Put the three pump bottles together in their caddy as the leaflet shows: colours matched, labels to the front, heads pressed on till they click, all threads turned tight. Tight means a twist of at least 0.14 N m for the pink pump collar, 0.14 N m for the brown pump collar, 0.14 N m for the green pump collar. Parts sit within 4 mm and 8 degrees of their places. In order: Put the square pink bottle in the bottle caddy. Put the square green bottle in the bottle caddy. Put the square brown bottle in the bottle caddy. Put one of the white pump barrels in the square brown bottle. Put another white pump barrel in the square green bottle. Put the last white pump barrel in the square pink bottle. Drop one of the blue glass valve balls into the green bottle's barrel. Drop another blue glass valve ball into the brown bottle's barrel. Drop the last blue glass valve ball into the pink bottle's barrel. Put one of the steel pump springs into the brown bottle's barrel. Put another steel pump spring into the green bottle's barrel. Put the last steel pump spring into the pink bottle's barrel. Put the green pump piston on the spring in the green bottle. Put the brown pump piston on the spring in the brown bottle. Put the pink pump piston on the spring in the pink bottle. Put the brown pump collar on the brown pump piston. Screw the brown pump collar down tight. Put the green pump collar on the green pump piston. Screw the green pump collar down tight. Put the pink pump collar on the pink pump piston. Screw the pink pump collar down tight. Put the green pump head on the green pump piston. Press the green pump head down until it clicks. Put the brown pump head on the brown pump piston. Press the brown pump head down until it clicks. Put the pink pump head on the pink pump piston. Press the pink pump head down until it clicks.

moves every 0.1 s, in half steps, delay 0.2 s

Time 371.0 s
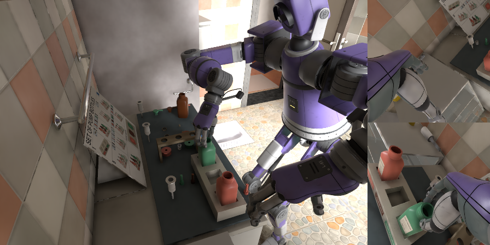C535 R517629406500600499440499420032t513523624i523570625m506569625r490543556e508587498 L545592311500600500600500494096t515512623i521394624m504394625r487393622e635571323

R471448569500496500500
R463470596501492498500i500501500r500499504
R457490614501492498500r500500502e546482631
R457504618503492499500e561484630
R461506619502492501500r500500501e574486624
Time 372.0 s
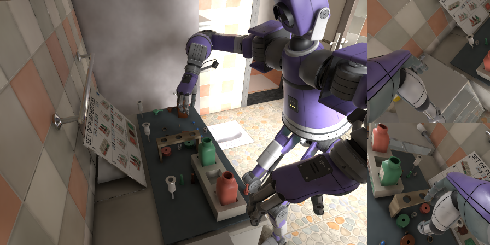C535 R501618451500600499450499414046t514516624i524577625m506577625r490540566e530576546 L545592311500600500600500494096t515512623i521394624m504394625r487393622e636571323

R480508622500492500500
R483508622500492500500
R485508621503492499500e567490528
R488506609503492499500e553496519
R491508587500494500500
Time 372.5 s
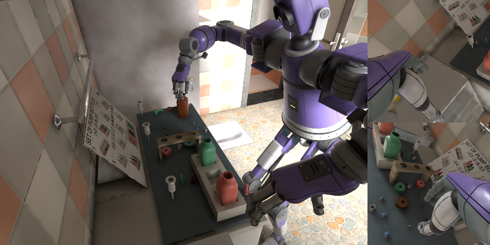C535 R495620484500600499456499410046t514516624i524577625m506577625r490540566e555570561 L545592311500600500600500494096t515512623i521394624m504394625r487393622e636571323

R494516559
R497522529503498499500
R498514508
hold
hold
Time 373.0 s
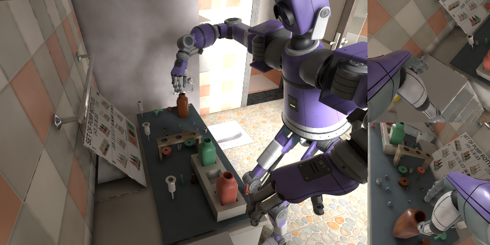C535 R493624505500600499460499408046t514516624i524577625m506577625r490540566e564569564 L545592311500600500600500494096t515512623i521394624m504394625r487393622e636570323

hold
R500488500500514500500
R500480500500532500500
R500484500500556500500
R500494500500572500500
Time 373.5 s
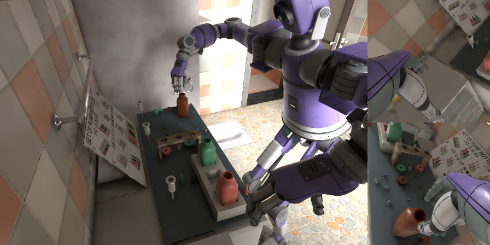C535 R493623505500600500453500412046t514516624i524577625m506577625r490540566e564569564 L545592311500600500600500494096t515512623i521394624m504394625r487393622e636570323

R500498500500580500500
R501500498500582500500
R501500498500586500500e494502499
R500500500499590502500
R497498501501592503500
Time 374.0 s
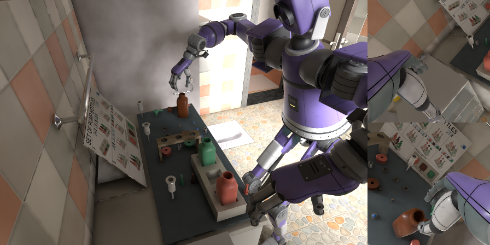C535 R493622505501600500408501460046t514516624i524577625m506577625r490540566e570564565 L545592311500600500600500494096t515512623i521394624m504394625r487393622e636570323

R497498501501586503500
R498504499500574500500
R500514500500548500500
R500520500503526499500
R502514501
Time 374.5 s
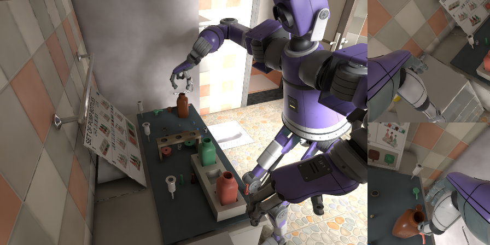C535 R493622505500600499404500529046t514516624i524577625m506577625r490540566e558568562 L545592311500600500600500494096t515512623i521394624m504394625r487393622e635571323

R500506500500504500500
R500500500
hold
R500504500
R500520500
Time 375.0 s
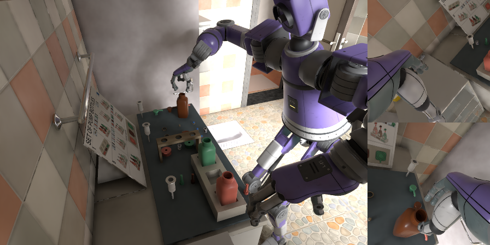C535 R493624505499600500408499540046t514516624i524577625m506577625r490540566e554570561 L545592311500600500600500494096t515512623i521394624m504394625r487393622e635571323

R498534499
R500534500501500498500
R500528500
R500520500
R500512500
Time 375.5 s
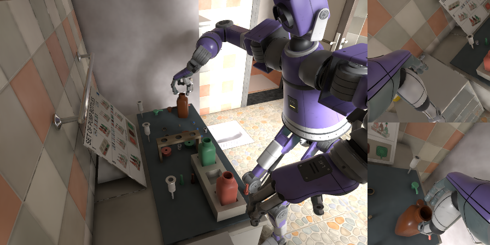C535 R493631505500600500408500540046t514516624i524577625m506577625r490540566e553571560 L545592311500600500600500494096t515512623i521394624m504394625r487393622e635571323

R500506500
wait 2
Rt501501500i500499500m500499500
Rt501505500i500495500m500495500
hold
Rt500505500i500495500m500495500
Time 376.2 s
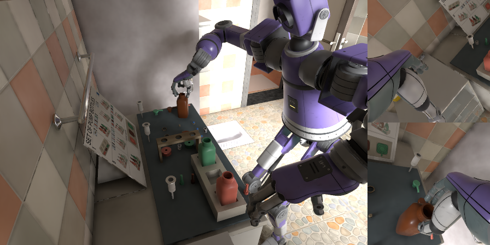C535 R493633505500600500408500540046t514516624i524577625m506577625r490540566e552571560 L545592311500600500600500494096t515512623i521394624m504394625r487393622e635571323

Rt500504500i500496500m500495500
Rt500504500i500496500m500495500
Rt500504500i500496500m500495500
Rt500499500i500496500m500494500
Rt500499500i500495500m500500499
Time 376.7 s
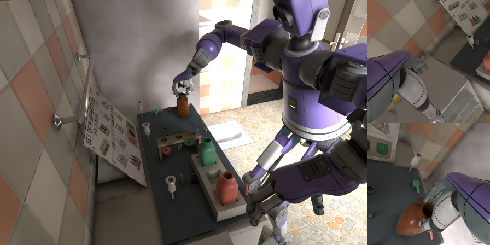C535 R493633505500600500408500540031t515523624i523569625m506569626r490540566e552571560 L545592311500600500600500494096t515512623i521394624m504394625r487393622e635571323

Rt500507499i500499500m500497499
Rt501518496i499497499m500495498r500500497
Rt501521495i499494498m500492497
Rt501516496r500500497
R500490500i499492498m500491497r500500497
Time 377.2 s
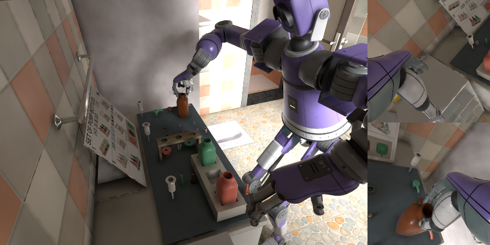C535 R493633505500600500408500540029t515523625i524567626m506567626r490540566e552571560 L545592311500600500600500494096t515512623i521394624m504394625r487393622e635571323

R500476500
R500452500r500500497
R500428500t501516496r500501497
R501404494500494500500t501518495i499491497m500490496
R505390484500486500500t501521494i499490497m500489496r500501498
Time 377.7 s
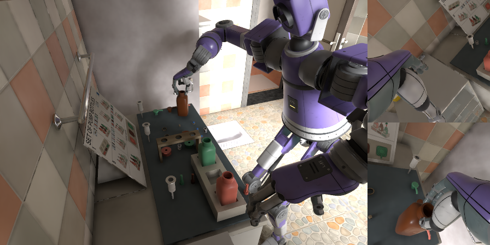C535 R493628505500600500408500540027t515525624i524567625m506567626r490540560e553570561 L545592311500600500600500494096t515512623i521394624m504394625r487393622e635571323

R509390464500470500500t502522494m500488496r500501498
R515400442501452498500
R519418419501432498500r500501499
R523444405499418497500r500501499
R525464397498410499500
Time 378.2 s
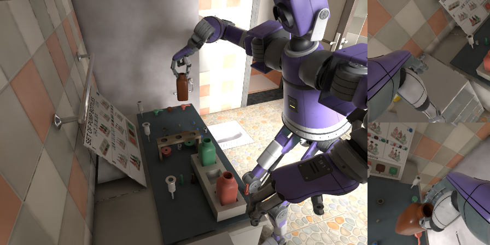C535 R495600497499600500402499519026t515525624i524566625m507567626r490542557e551569560 L545592311500600500600500494096t515512623i521394624m504394625r487393622e635571323

R525478394498408499500e455502474
R527488391500406500500e446502466
R526494392498408499500e441502459
R528496389498406499500
R527494391498406499500
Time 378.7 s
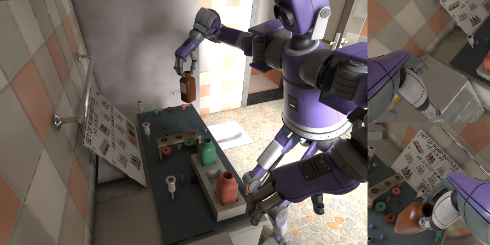C535 R502591471500600501418500443026t516525624i524566625m507566626r490543556e539570552 L545592311500600500600500494096t515512623i521394624m504394625r487393622e636570323

R527496391498408499500
R526496392498410499500
R525496394498410499500
R527494391498408499500e435508370
R527496393500408500500e447502360
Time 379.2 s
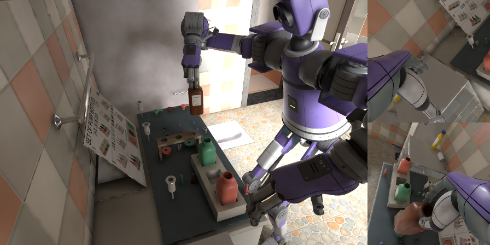C535 R509589442500600501489501401026t516525624i524566625m507566626r490543556e518573532 L545592311500600500600500494096t515512623i521394624m504394625r487393622e635571323

R528494392499406502500e459498347
R526498395499410502500
R527500393499410502500
R526518395500410500500
R527536393500410500500e533472339
